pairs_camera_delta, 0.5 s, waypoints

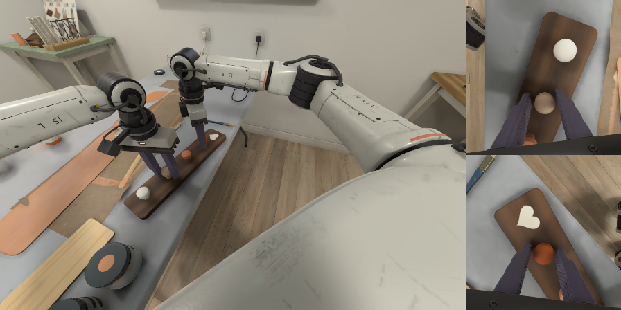R -115 -52 577, 0 66 75, 32 71 -63, 42. L -204 57 481, 0 67 74, -100 -7 6, 42. Base. Camera 437, 0 -66 -75

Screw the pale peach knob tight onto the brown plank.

R: position x=+1 y=-8 z=-8 | L: position x=-2 y=-26 z=-38 rotation rx=+0.0 ry=+0.0 rz=-0.2 | base forward=+0 left=+0 turn_left=+0.0
